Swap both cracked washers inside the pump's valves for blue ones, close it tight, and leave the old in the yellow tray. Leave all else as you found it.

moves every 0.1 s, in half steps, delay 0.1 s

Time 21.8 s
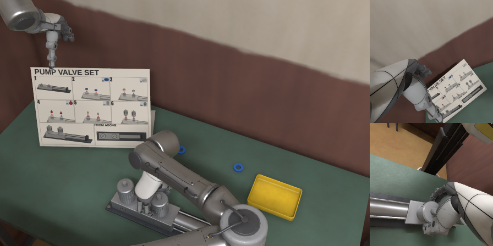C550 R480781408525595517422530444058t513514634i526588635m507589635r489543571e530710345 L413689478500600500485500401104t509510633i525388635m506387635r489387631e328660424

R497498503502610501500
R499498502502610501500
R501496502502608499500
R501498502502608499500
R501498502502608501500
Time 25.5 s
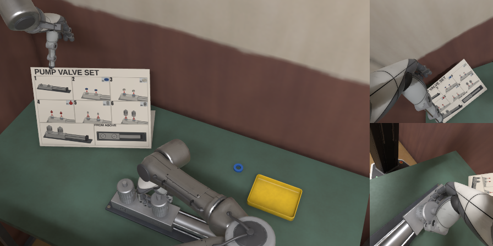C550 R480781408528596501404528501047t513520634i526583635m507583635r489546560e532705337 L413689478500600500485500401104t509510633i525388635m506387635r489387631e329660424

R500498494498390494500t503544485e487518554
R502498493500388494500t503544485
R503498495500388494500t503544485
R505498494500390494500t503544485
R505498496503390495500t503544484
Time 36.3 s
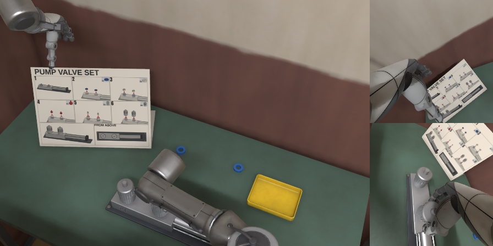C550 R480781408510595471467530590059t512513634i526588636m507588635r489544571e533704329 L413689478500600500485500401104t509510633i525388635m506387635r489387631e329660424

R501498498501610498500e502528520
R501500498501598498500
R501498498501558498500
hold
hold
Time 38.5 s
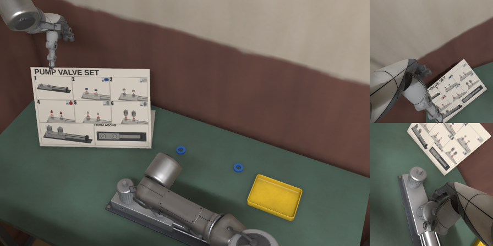C550 R480781408511596474466529590048t513519634i526583635m507583635r489545562e533704329 L413689478500600500485500401104t509510633i525388635m506387635r489387631e328660424

R494498495498390501500t504544485i497476495
R496498493498390499500t504544485r500501499
R496498493497390497500t504544485
R496498493497388497500t504543485
R498498494497388497500t504543485e489520555 Le507504502
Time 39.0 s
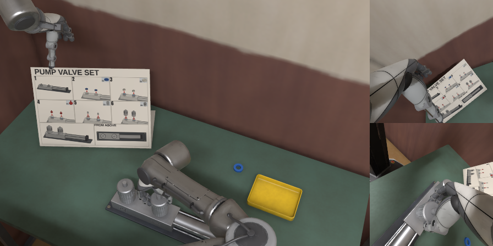C550 R480781408528596497405528515048t513519634i526583635m507584635r489546560e532704336 L413689478500600500485500401104t509510633i525388635m506387635r489387631e328660424

R500498494499388496500t504544485
R500498494498390494500t504543485
R500498494500390494500t504543485
R503498495501390496500t504543485
R503498497501388496500t504543485
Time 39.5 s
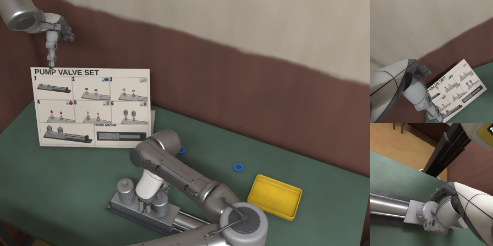C550 R479781408516596523440528425048t513519634i526583635m507583635r489546560e530708347 L413689478500600500485500401104t509510633i525388635m506387635r489387631e328660424

R503498497503388495500t504543485e488508531
R504498499505388494500t503543485
R504498499505390496500t503543485
R504498501504390499500t503543485
R502498501504418499500t503543485
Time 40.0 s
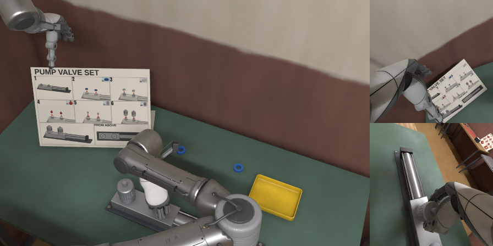C550 R480780408488596525536528411048t513519634i526583635m507584635r489546560e528710353 L413689478500600500485500401104t509510633i525388635m506387635r489387631e328660424

R500498500506464498500t503543485
Rt503543485
Rt503543485
Rt503541487i497477495
Rt501521496i499489498m500489497
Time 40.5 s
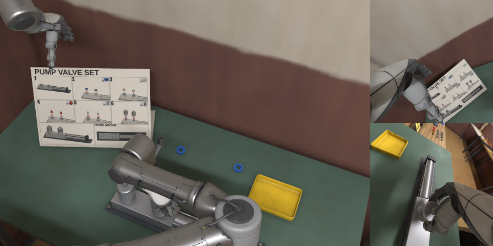C550 R480780408481596520567528431048t513519634i526583635m507584635r489546560e528711352 L413689478500600500485500401104t509510633i525388635m506387635r489387631e328660424

Rt500499500i500500501m500499500
R499498498502504501500i500501500m500501500
R498498499502508501500m500501500
R498500499502520501500t500501500i500501500m500501500
R497498497501540502500t500500499i500501500m500501500
R494498495500566500500t499496500i500505500m500505500r500500501
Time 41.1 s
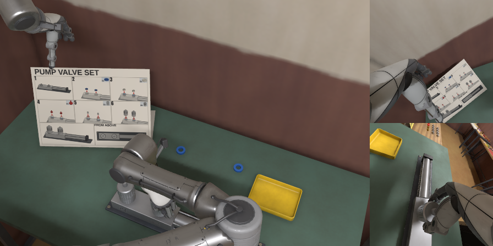C550 R480781408483596523557529423053t513516634i526585636m507586635r489546560e528711352 L413689478500600500485500401104t509510633i525388635m506387635r489387631e329660424

R493498498500592500500t499495500m500506500r500498505
R493498498500606500500t499497501i499503500r500499506
R493496498500608500500t500499500i499500500m499500500r500499506e505492490
R493498498501608502500t500502500i499498500m500497500r500499506
R494496500501610502500
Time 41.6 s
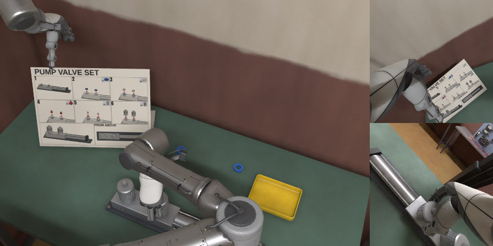C550 R480781408508596528474529408062t512512634i526589636m506591635r489545567e529710351 L413689478500600500485500401104t509510633i525388635m506387635r489387631e329660424

R494496502500610500500r500499503
R494498502500608500500
R495498504501608502500
R497498503502610501500e508480464
R499498502502608501500
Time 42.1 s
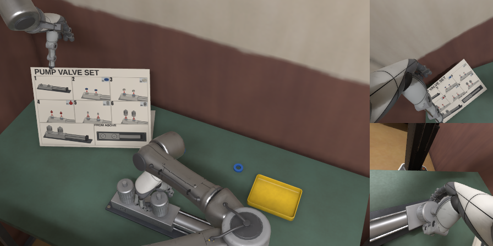C550 R480780408529596506407530477058t512513634i525588636m507588635r489543571e531707343 L413689478500600500485500401104t509510633i525388635m506387635r489387631e329660424

R499498502502608501500
R499498502502608499500
R501498502502610499500
R502498501502608499500
R502498499502608499500
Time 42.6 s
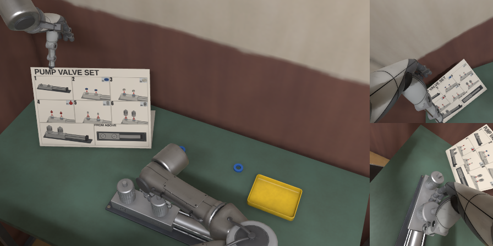C550 R480780408520595477434530569058t512513634i525588636m507588635r489543571e533703333 L413689478500600500485500401104t509510633i525388635m506387635r489387631e328660424

R502500499504608499500
R502500499504610499500
R502498499501610498500
R503498497499610498500
R501498498501580498500
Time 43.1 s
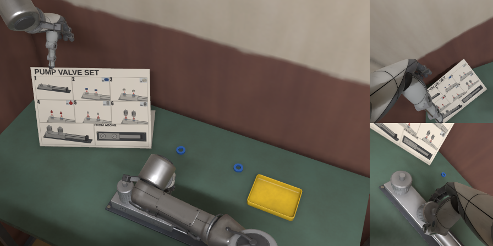C550 R480780408491595471527530591058t512513634i525588636m507588635r489543571e533707330 L413689478500600500485500401104t509510633i525388635m506387635r489387631e328660424

R499498498501534498500
hold
hold
Rt500502500i500498500m500498500
Rt501505500i500495500m500495500
Rm500495500
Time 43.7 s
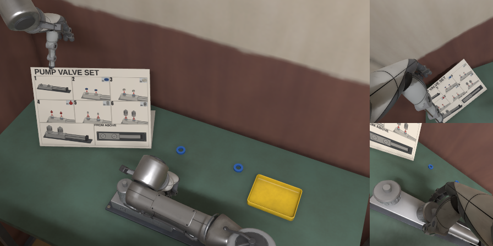C550 R480780408484596475549529582058t513514634i525587636m507588635r489543571e533710332 L413689478500600500485500401104t509510633i525388635m506387635r489387631e329660424

Rt501504500i500495500m500495500
Rt500510499i500495499m500495499
Rt502527495i499487498m499488497r500501497
Rt504542487i498480495m499480493r500500497
Rt504544485i498478495m499479493r500500497
R499498498500496500500t505545484i498476494m500476492r500500497
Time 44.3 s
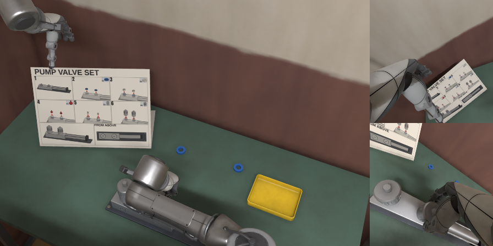C550 R480781408485596475549529582049t513519634i526583635m507584635r489544569e533710332 L413689478500600500485500401104t509510633i525388635m506387635r489387631e328660424

R498498499498476501500t504544485r500500497
R496496501498450501500t504544485r500500497e502480493
R494496500498424501500t504544484r500501497
R494496500498404501500t504544484r500501497
R493496498498396501500t504544484r500501497
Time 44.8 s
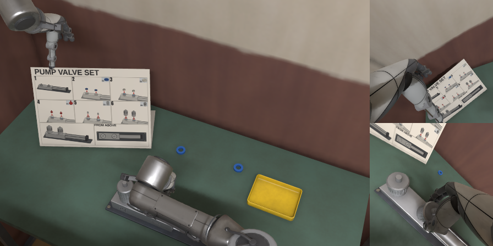C550 R480781408495596472517529594048t513519634i527583635m508584635r489544564e533707330 L413689478500600500485500401104t509510633i525388635m506387635r489387631e329660424

R493494498498398501500t505544484
R495494497498398501500t504544484r500501498
R494494495498396501500t505544484
R494494495498396501500t505544484r500502499
R494494495498398499500t505543484
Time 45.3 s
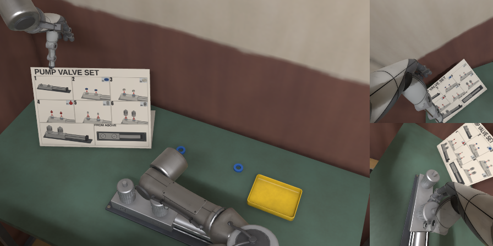C550 R480780408521596481431529566047t514520634i527583635m508584635r489546561e533702331 L413689478500600500485500401104t509510633i525388635m506387635r489387631e329660424

R496492495498398499500t505544484
R496492495497396497500t505543484e491516553
R496492495497396497500t505543485e490516551
R498492494499396496500t505543485e488518551
R498492494499396496500t505543485
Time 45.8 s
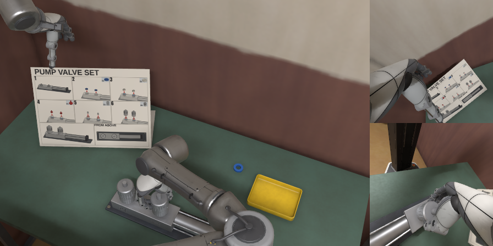C550 R480780408527596507407528478047t514520634i527583635m508584635r489547560e532705340 L413689478500600500485500401104t509510633i525388635m506387635r489387631e328660424

R500490494499396496500t505543485
R501490496501396496500t505543485
R501490496501396496500t505543485
R501490498501398498500t505543485
R504494499501406498500t505543485i496476494
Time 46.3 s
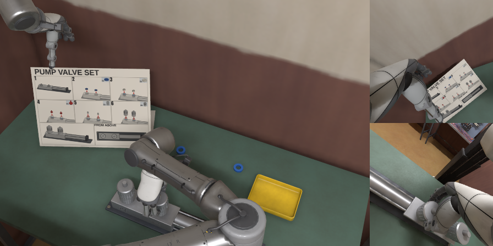C550 R480779408509596527467529410047t514520634i527583635m508584635r489547560e529709350 L413689478500600500485500401104t509510633i525388635m506387635r489387631e328660424

R502496499501444496500t505543485
Rt505543485
Rt505543485
Rt505543485
R498494499500500500500t505543485
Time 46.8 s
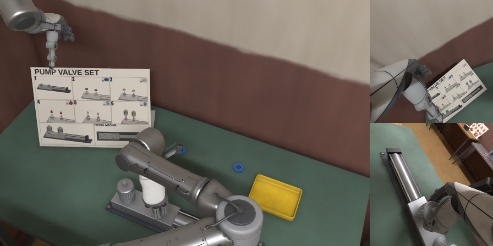C550 R480779408497596529510529405047t514520634i526583635m507584635r489547560e528710352 L413689478500600500485500401104t509510633i525388635m506387635r489387631e328660424

R498486501496500499500t505543485
R498474501491500498500t505543485
R498462499t505543485e494480514
R497450497t505543485
R497436497500504500500t505543485
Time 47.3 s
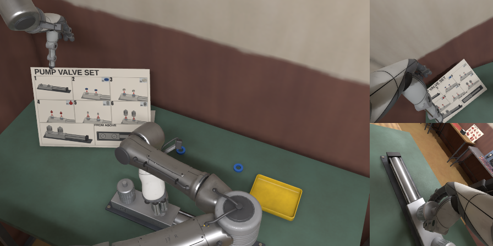C550 R480774408497597525510525404047t514520634i526583635m507584635r489547560e528707354 L413689478500600500485500401104t509510633i525388635m506387635r489387631e328660424

R502430499500508500500t505543485
R514444504498512501500t505543485
R528468509498520501500t505543485
R546496516499530498500t505543485
R562520519499540498500t505543485
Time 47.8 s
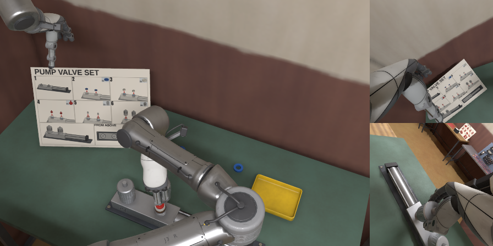C550 R483760409499597524500524403047t514520634i526583635m507584635r489547560e528700351 L413689478500600500485500401104t509510633i525388635m506387635r489387631e328660424

R571538523500552500500t505543485
R574552526502560499500t505543485
R574560524501564498500t505543485
R572562525501566498500t505543485
R570562525502562499500t505543485e500524506
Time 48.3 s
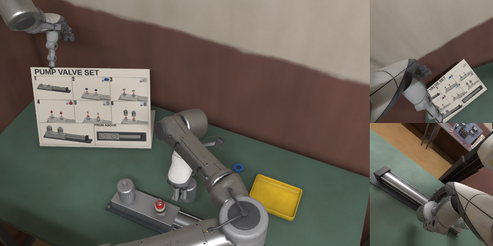C550 R504772416512597521453524415047t514520634i526583635m507584635r489547560e530704347 L413689478500600500485500401104t509510633i525388635m506387635r489387631e328660424

R564564521502556499500t505543485
R546562514501544498500t505543485
R523556508501530498500t505543485
R507542504503516497500t505543485
R500526500504506499500t505543485
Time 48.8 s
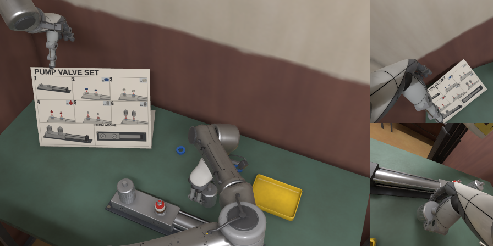C550 R519791421520597512420523445047t514520634i526583635m507584635r489547560e529711348 L413689478500600500485500401104t509510633i525388635m506387635r489387631e328660424

R495516497502502499500t505543485
R495508497t505543485
R498502499t505543485
R498498499t505543485
Rt505543485
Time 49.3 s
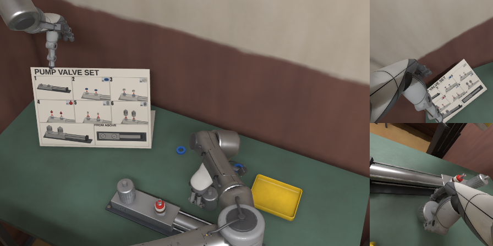C550 R520796421521597513418524448047t514520634i526583635m507584635r489547560e529714348 L413689478500600500485500401104t509510633i525388635m506387635r489387631e328660424

Rt505543485
Rt504543485
Rt504543485
Rt504543485
Rt504543485
R498498499t503531492i498483497m499483495
Rt501509499i499495500m500495499
Rt500499500i500501500m500501500
hold
Ri500501500
Rt500500499m500501500
Rt500498500i500503500m500503500
Rt499493500i499506500m500506500r500498504
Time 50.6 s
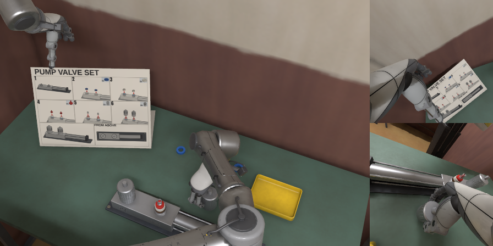C550 R519796421521597513418525448053t513517633i526586636m507587636r489547560e529714348 L413689478500600500485500401104t509510633i525388635m506387635r489387631e328660424

R497494497m500505500r500499505
R497480497t500497500i500502500m500501500r500499506
R499464498t500501500i500499500m500498500r500499506
R499444498i500497500m499497500
R495428497500506500500r500498504
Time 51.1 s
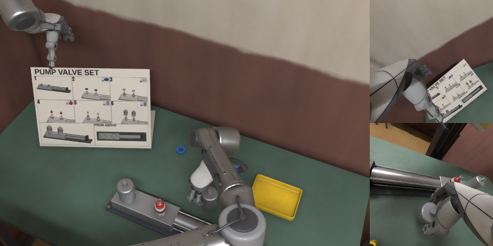C550 R519791421521597513418525448061t512512634i526590636m507590636r489545568e530712348 L413689478500600500485500401104t509510633i525388635m506387635r489387631e328660424

R481428493500522500500t500501500
R466438489499538502500m500499500
R443456483499552504500e505466476
R427470478498562507500
R419478474499570511500
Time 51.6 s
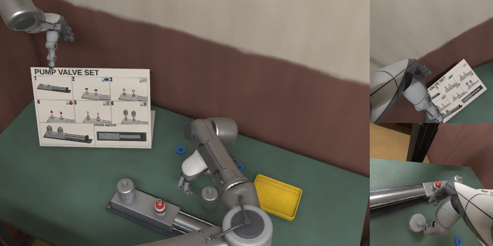C550 R510775418523597505405524477058t513513634i526588636m507588636r489543571e531702342 L413689478500600500485500401104t509510633i525388635m506387635r489387631e328660424

R419482472500572513500
R419482472503572516500
R421484471506570519500
R428488473508562519500
R436500475509552516500
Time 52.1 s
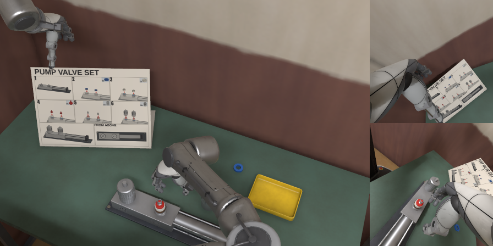C550 R488771411510599495410511542058t513513634i526588636m507588636r489543571e532693327 L413689478500600500485500401104t509510633i525388635m506387635r489387631e328660424

R455524482508540514500
R471546488508530512500
R486560494507516508500
R493564496
R497550497
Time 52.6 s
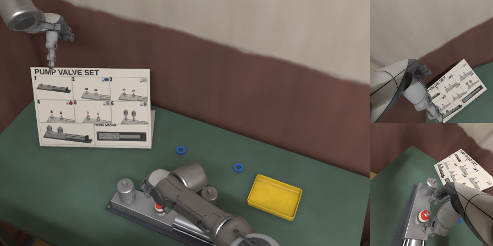C550 R480781408500600499425500566058t513513634i526588636m507588636r489543571e532692321 L413689478500600500485500401104t509510633i525388635m506387635r489387631e329660424

R498532499
R498514499
hold
R497498497
hold
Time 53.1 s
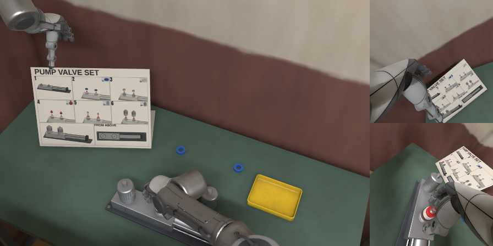C550 R479787408500600500425500566058t513513634i526588636m507588636r489543571e533697322 L413689478500600500485500401104t509510633i525388635m506387635r489387631e328660424

hold
Rm500499500
Rt501504501i500496500m500496500
Rt501505501i500495500m500495500
Rt501505500i500495500m500495500
Rt501504500i500495500m500495500
Rt501504500i500495500m500495500
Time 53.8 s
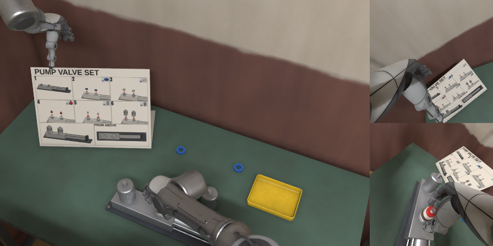C550 R479787408500600500425500566049t513518634i525583636m507583636r489543571e533697322 L413689478500600500485500401104t509510633i525388635m506387635r489387631e328660424

Rt501504500i500494500m500495500
Rt501504500i500494500m500495500
Rt501504500i500494500m500495500
Rt501504500i500494500m500494500
Rt501504500i500494500m500494500
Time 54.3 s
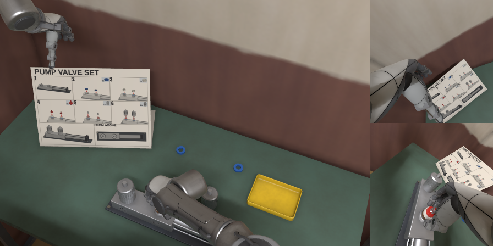C550 R479787408500600500425500566035t514524634i525575636m507575636r489543571e533697322 L413689478500600500485500401104t509510633i525388635m506387635r489387631e328660424

Rt501505500i500494500m500494500
Rt501505500i500494500m500494500
Rt500501500i500498500m500499500
Rt501507498i499496498m500496498r500500499
Rt501514496i499494497m500493496r500500497
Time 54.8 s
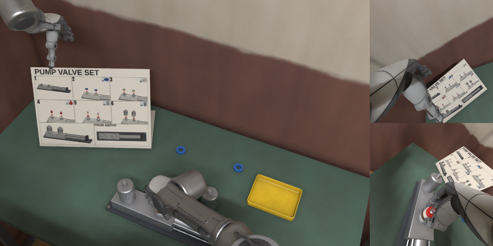C550 R479787408500600500425500566026t515527635i526568636m507570636r489543571e533697322 L413689478500600500485500401104t509510633i525388635m506387635r489387631e328660424

Rt502518495i499492497m500491496
Rt501517496r500500497
Rt501517496i499492498r500500497
Rt501517496r500500497
Rt501517496m499491497r500500497
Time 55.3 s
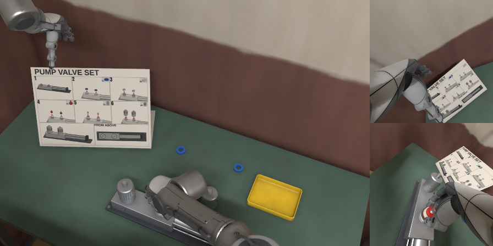C550 R479787408500600500425500566023t515529634i526567635m507569635r489543566e533697322 L413689478500600500485500401104t509510633i525388635m506387635r489387631e328660424

Rt501517496r500501497
R498492499t501517495r500501497
R498486499t501517495
R498476499t501517495r500501498
R499464502t501516495m500490496
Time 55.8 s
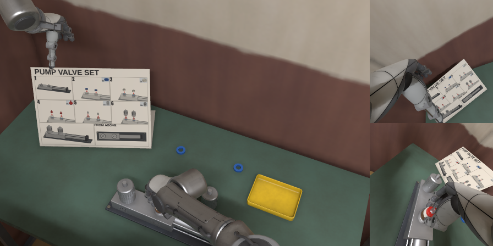C550 R479785408500600500425500566022t515529634i526567635m506569636r489544562e533696322 L413689478500600500485500401104t509510633i525388635m506387635r489387631e328660424

R504464513t501516496r500501499
R508474527t501516496r499502499
R515492544t501516495e500518535
R524512560t501517495m500491496
R526528567499498498500t501517495
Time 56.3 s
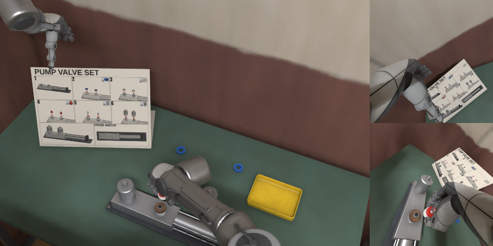C550 R483780416500600500425500566023t515529634i526567635m506569636r489547560e533695324 L413689478500600500485500401104t509510633i525388635m506387635r489387631e328660424

R526538567t501517496
R525546564t501517496
R523554556502500499500t501517496
R517562543t501517496
R510564526t501517496
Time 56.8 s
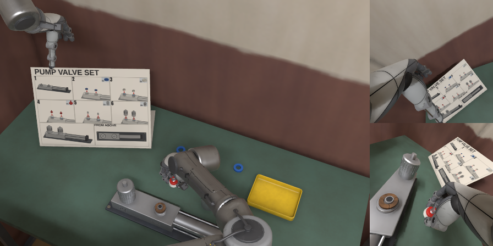C550 R490793434499600499424500565023t515529634i526567635m507569635r488547560e532709339 L413689478500600500485500401104t509510633i525388635m506387635r489387631e328660424

R506556513501500498500t501517496
R501540504t501517495
R499524498t501517495
R497514497t501517495
R497506497t501517496
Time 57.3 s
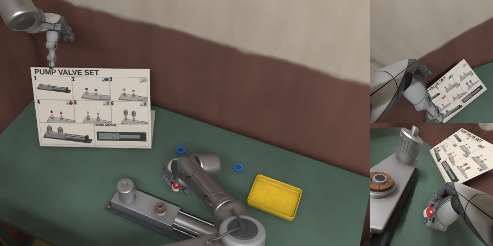C550 R492805437500600500424500565023t515529634i526567635m507569635r488547560e530719344 L413689478500600500485500401104t509510633i525388635m506387635r489387631e328660424

Rt501517496i498492498
Rt501517496
Rt501517495
R498498499t501517495
Rt501517495
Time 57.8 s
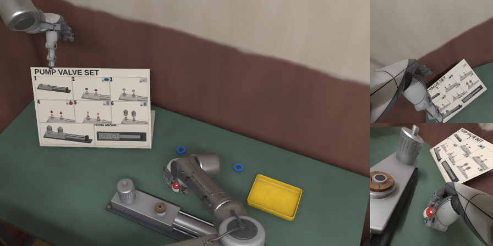C550 R492805437500600500424500565023t515529634i526567635m507569635r488547560e530719344 L413689478500600500485500401104t509510633i525388635m506387635r489387631e329660424

Rt501517495
Rt501518495
Rt501518495m500492497
Rt501517495
Rt501517495
Rt501517495
Rt501517495
Rt501511497i499495498m500494498
R498502499t500503500i500499500m500499500
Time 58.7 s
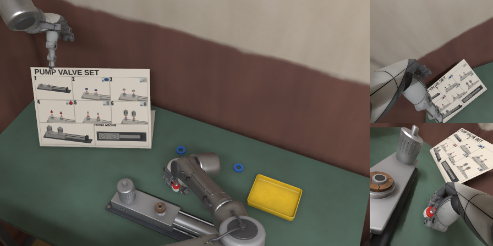C550 R491805437500600500424500565023t515529634i526567635m507569635r488547560e530719344 L413689478500600500485500401104t509510633i525388635m506387635r489387631e328660424

R499504496t500499500i500501500m500501500
R499504496
Ri500501500m500501500
Rt500499500i500502500m500501500
Rt499497500i500505500m500504500
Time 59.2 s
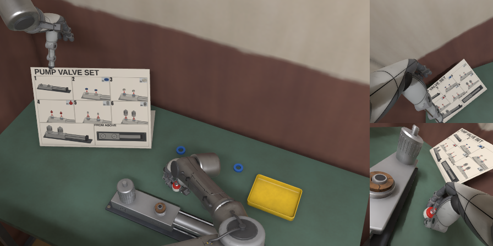C550 R492805437500600500424500565025t515527634i526567635m507570635r488547560e530719344 L413689478500600500485500401104t509510633i525388635m506387635r489387631e329660424

Rt499492500i500513500m500510500r500498504
R499500498t498487500i500518500m500515500r501497507
R499486498t497483500i499521500m500517500r501497507
R498466499i499516500m500514500r500499506
R498442499t500499500i500502500m500503500r500500504
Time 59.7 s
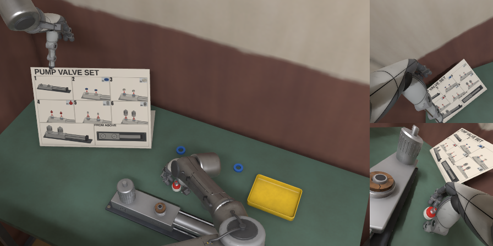C550 R492805437500600500424500565054t513515634i525586635m507585635r489544566e530719344 L413689478500600500485500401104t509510633i525388635m506387635r489387631e329660424

R494430493t501505500i501495500m500496500r500500503
R490426480t501506500i501493500
R482432461
R474444439
R467458422m500499500
